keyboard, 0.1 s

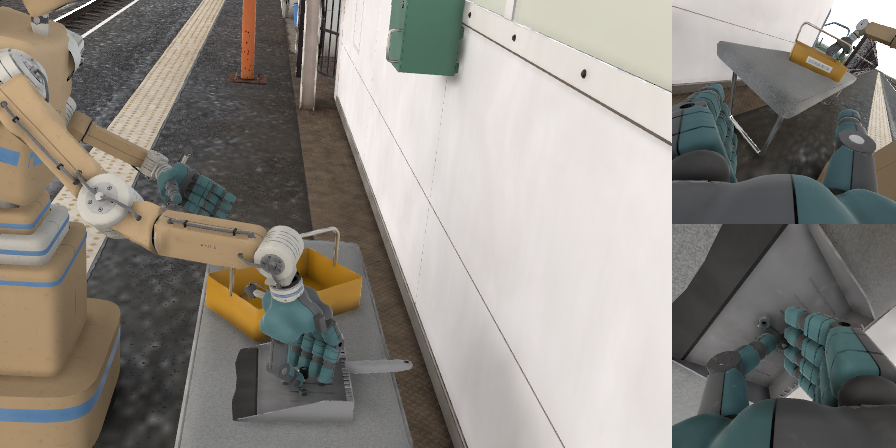R 10 800 1290, 23 96 17, 62 -28 73, 10, tips 0 -24 181, 43 12 184, 14 12 184, -14 11 184, -43 11 184. L -325 807 2144, 67 17 -73, -64 -38 -67, 156, tips 0 97 180, 43 -93 183, 14 -93 183, -14 -93 183, -43 -93 183. Camera 841, 3 36 93, 100 -9 0

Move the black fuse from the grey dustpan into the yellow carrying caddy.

R> d1 r12 w1 l1 x10 thumb 0 1 -1 middle 0 -1 -1
